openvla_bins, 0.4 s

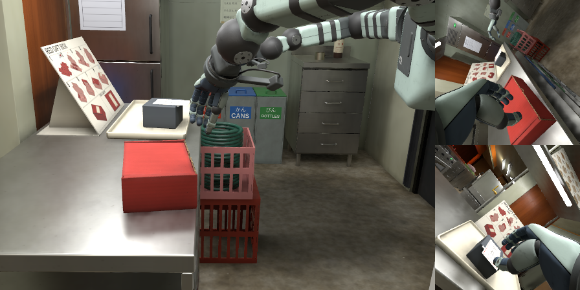R -11 -208 1352, -55 79 28, -84 -53 -14, 26, tips 13 20 104, 17 59 106, 4 59 105, -11 60 102. L -21 -39 827, -25 91 33, 23 39 -89, 27, tips 13 -20 104, 18 -59 106, 3 -59 105, -11 -60 102. Base. Camera 1244, 2 -95 -31

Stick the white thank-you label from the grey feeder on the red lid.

96 152 166 129 131 164 83 128 128 128 128 128 128 128 128 128 128 128 128 128 128 128 128 128 128 85 128 128 128 128 128 128 128 128 128 128 128 128 128 128 128
